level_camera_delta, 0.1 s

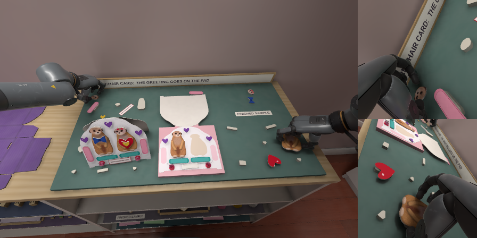R 393 526 324, -3 100 1, -88 -3 48, 34, tips 17 11 113, 27 79 111, 6 44 65, -13 41 58. L -370 529 559, -20 97 13, -43 3 -90, 17, tips 17 -23 108, 26 -70 109, 6 -44 75, -13 -40 66. Base. Camera 553, 0 78 63, 100 0 0

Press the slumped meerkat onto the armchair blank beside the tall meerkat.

R490481500500500500485t501509499i499491498m500500499r500500499 L500500500500500500501t500500500i501500500m500500500r500500500 B500500500
